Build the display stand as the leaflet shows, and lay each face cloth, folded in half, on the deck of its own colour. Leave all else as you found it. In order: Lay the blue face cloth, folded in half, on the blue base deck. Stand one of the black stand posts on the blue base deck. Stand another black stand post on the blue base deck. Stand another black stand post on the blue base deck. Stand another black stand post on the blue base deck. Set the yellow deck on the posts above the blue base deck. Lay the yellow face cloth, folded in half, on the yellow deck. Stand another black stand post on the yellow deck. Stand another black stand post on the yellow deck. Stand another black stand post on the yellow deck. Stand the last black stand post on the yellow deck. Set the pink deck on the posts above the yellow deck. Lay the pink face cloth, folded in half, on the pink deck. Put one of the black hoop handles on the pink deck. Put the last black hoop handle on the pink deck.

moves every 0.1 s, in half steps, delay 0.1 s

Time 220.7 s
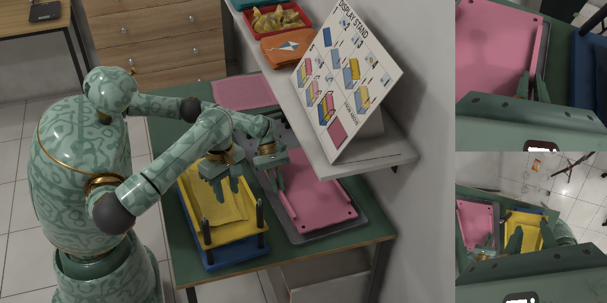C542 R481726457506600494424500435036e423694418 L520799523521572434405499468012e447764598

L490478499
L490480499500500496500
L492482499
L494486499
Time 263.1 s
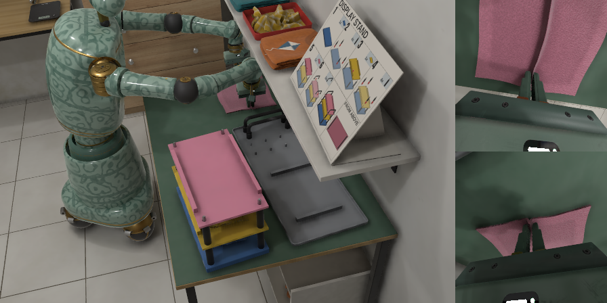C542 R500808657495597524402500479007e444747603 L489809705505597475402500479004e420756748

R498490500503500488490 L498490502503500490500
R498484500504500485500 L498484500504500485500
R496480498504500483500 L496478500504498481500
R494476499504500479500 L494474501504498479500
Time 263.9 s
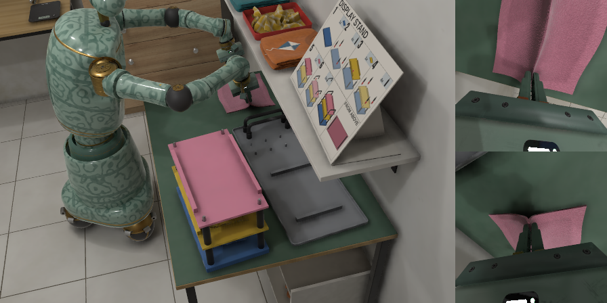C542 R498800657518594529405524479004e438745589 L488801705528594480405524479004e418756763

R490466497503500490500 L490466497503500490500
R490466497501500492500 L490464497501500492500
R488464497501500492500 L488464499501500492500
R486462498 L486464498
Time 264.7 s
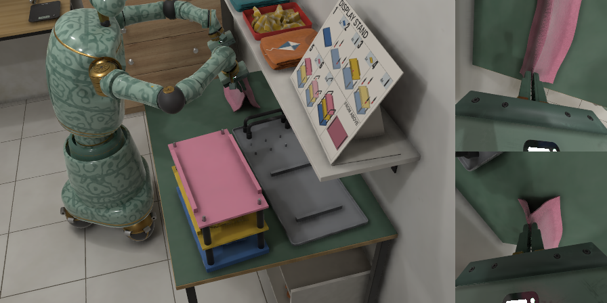C542 R492785656529590531409536480004e433740581 L482786704539590482409535479004e417748769

R475462495498500504500 L475462495500500504500
R475462495498500504500 L475462495498500504500
R473460495498500504500 L473458495498500504500
R473458495499500506500 L473456495499502506500
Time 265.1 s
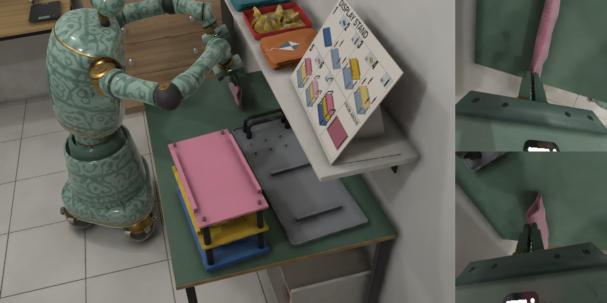C542 R487777655527591531408534480004e431735579 L477778703537591482408533479004e416743771

R473454495499500508500 L473454493499500508500
R473454495499500510500 L473454493499500508500
R471454495497500510500 L471454495499500508500
R471454495497500508500 L471454495497500510500
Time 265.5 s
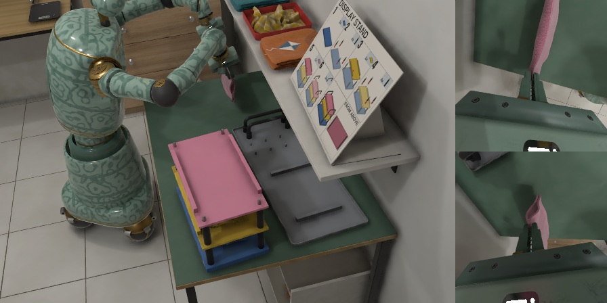C542 R481767653521593530406528480004e430730578 L471768701532593481406528479004e416735771

R473454495499500508500 L471454495497500510500
R475456495499500508500 L473456493499500508500
R475460495497500508500 L475460493499500508500
R477466497497500508500 L479466496499502506500
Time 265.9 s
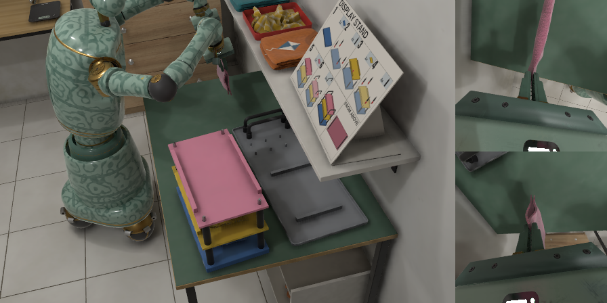C542 R476757652516595528405522480004e429725578 L465758700525595479405521479004e414727770

R481470496499500508500 L481470496497500506500
R486474498 L484476498499500506500
R488480497498500504500 L488480497
R492486499 L492486497498500504500
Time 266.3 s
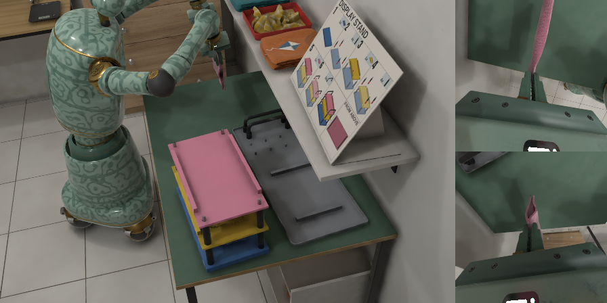C542 R472750651511596527404517479004e428721579 L461752699521595478404516479004e413722769

R494492501 L494492499
R496498500500500502500
hold
hold
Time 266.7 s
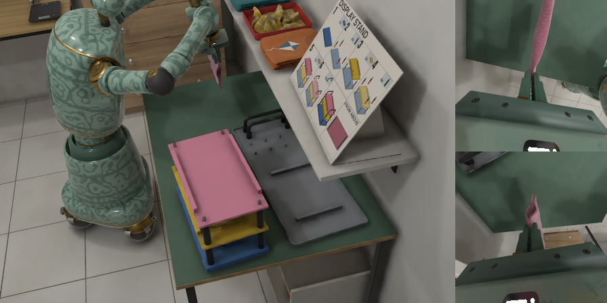C542 R471749651510596527403516479004e428720579 L460750699519596478403515479004e413721769

hold
R498494498 L498494500
R496484498e496488500 L496484500e492478499
R496468498e492476503 L494468499e483462496
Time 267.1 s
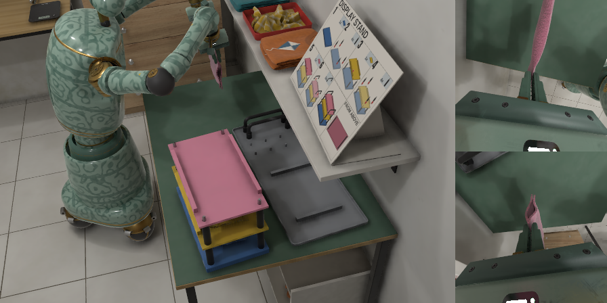C542 R471748651510596527403515479004e428720579 L460749699519596478403515479004e413720769

R494454499500500498500e491462505 L494454499500500498500e481454492
R494448499e489454507 L494448499e481450488
R498446500e489452509 L498446500e482450486
R500450500e489452509 L500450500e484452486
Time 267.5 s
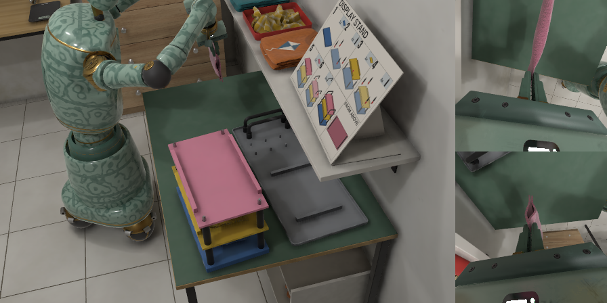C542 R470739651511596527404516479004e425712580 L459740699520595478404516479004e409710767

R500460500e491460507 L498460500e487462489
R500460500e491460505 L498460500e487462489
R498456500e489454507 L500456500e487458487
R498462500e491460505 L498462500e489464489
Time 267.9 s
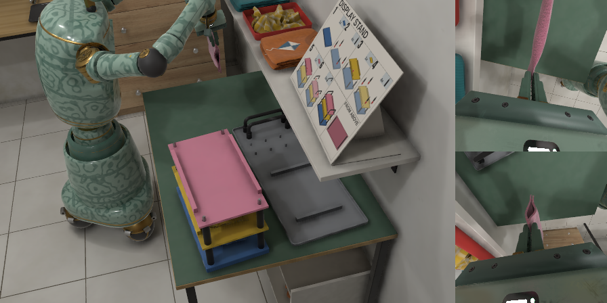C542 R470729651510596527404516479004e423702582 L459730699520595478404515479004e405700765

R500464500e491460507 L500462500e489466489
R502464500e491462507 L500464500e489468489
R500464500e493462507 L500466502e491468489
R500468500e491460507 L500468502e491470489
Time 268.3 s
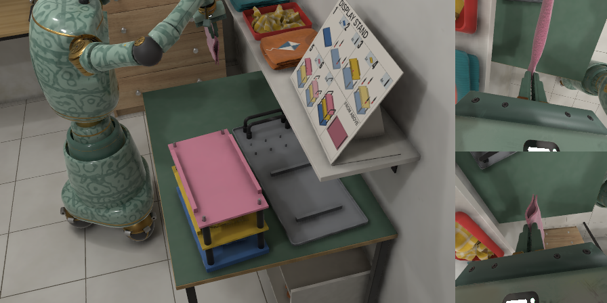C542 R470720651510596527404516479004e421693584 L460721699520595478404515479004e403693762

R500480500e492470505 L500480500500500502500e493478489
R502494500500500502500 L502494500e499494492
hold
hold
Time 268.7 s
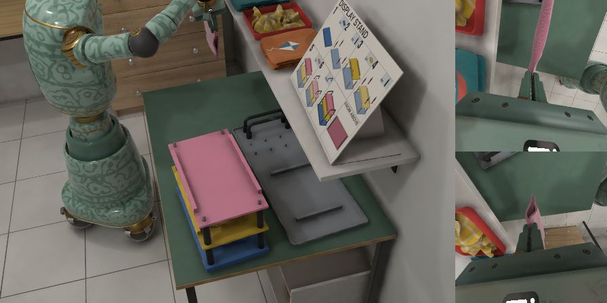C542 R470716651510596527403516479004e420687585 L460717699520596478403515479004e402688760

hold
L496496500
hold
hold
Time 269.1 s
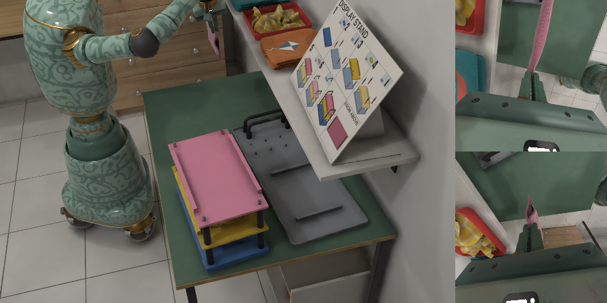C542 R471716651510596527403516479004e420687585 L460717699520596478403515479004e402688760

hold
R498498500
hold
hold
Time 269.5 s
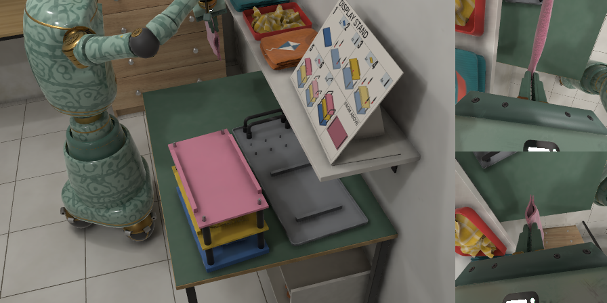C542 R471716651510596527403516479004e420687585 L460717699520596478403515479004e402688760

hold
hold
hold
hold
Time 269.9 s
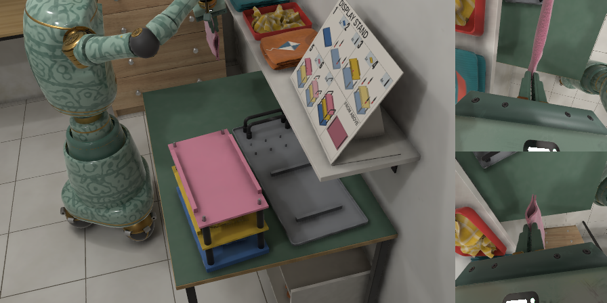C542 R471716651510596527403516479004e420687585 L460717699520596478403515479004e402688760

hold
hold
hold
hold
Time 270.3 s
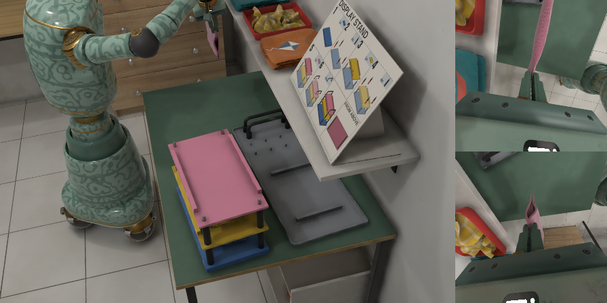C542 R471716651510596527403516479004e420687585 L460717699520596478403515479004e402688760

hold
hold
hold
hold
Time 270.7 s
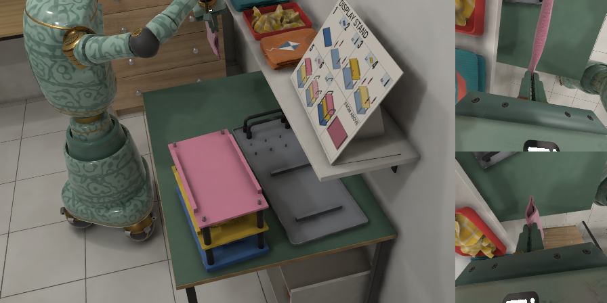C542 R471716651510596527403516479004e420687585 L460717699520596478403515479004e402688760

hold
hold
hold
hold
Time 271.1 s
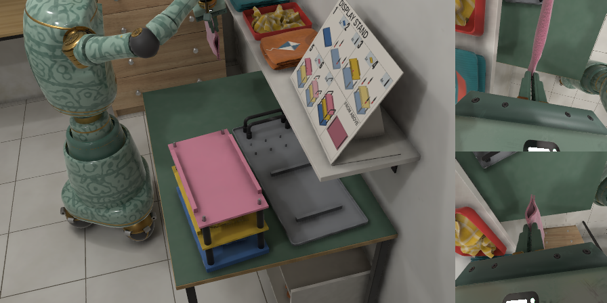C542 R471716651510596527403516479004e420687585 L460717699520596478403515479004e402688760

hold
hold
hold
B500498500
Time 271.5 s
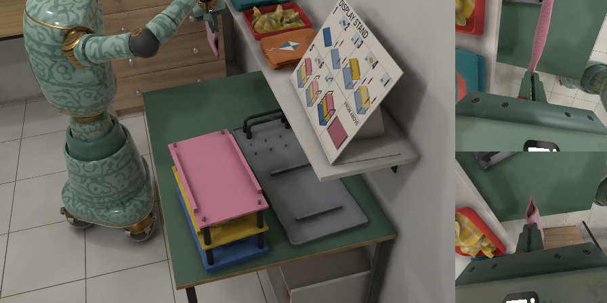C542 R471716651510596527403516479004e420687585 L460717699520596478403515479004e402688760

B499494500
B498489500
B498484500
B498480500
